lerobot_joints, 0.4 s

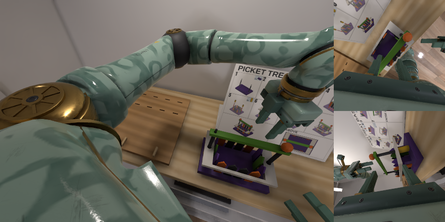R joints 19 39 -38 102 -58 40 -16, 447 -73 930, 32 95 0, -1 0 -100, 70. L joints 94 26 -78 98 -135 126 -4, 476 97 1051, 0 0 -100, -52 -85 0, 42. Torso joints 335. Base. Head 54 47. Camera 115 65 1371, 40 55 -73, 81 -59 0
{"right_j1.pos": 19.0, "right_j2.pos": 39.3, "right_j3.pos": -38.0, "right_j4.pos": 101.6, "right_j5.pos": -57.6, "right_j6.pos": 40.5, "right_j7.pos": -15.9, "right_grip.pos": 64, "left_j1.pos": 94.3, "left_j2.pos": 26.5, "left_j3.pos": -78.3, "left_j4.pos": 97.9, "left_j5.pos": -135.2, "left_j6.pos": 125.5, "left_j7.pos": -4.4, "left_grip.pos": 38, "t1.pos": 334.7, "forward.pos": 0.0, "left.pos": 0.0, "turn_left.pos": 0.0, "pan.pos": 53.8, "tilt.pos": 46.7}

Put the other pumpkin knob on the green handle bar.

{"right_j1.pos": 19.0, "right_j2.pos": 39.4, "right_j3.pos": -38.0, "right_j4.pos": 101.7, "right_j5.pos": -57.7, "right_j6.pos": 40.4, "right_j7.pos": -15.9, "right_grip.pos": 64, "left_j1.pos": 93.1, "left_j2.pos": 46.0, "left_j3.pos": -76.5, "left_j4.pos": 115.5, "left_j5.pos": -131.7, "left_j6.pos": 125.9, "left_j7.pos": -4.9, "left_grip.pos": 38, "t1.pos": 334.7, "forward.pos": 0.0, "left.pos": 0.1, "turn_left.pos": 0.0, "pan.pos": 53.7, "tilt.pos": 46.7}
